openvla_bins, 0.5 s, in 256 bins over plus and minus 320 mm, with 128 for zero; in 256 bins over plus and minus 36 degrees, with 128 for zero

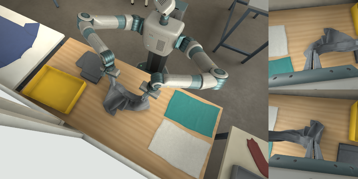R -159 -40 1028, 0 59 81, -88 -38 28, 5. L 65 67 975, -23 45 86, -85 -53 5, 4. Base. Camera 1986, 1 -38 -92

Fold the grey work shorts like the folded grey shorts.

129 120 127 129 131 129 0 128 122 128 129 130 125 4 128 128 128
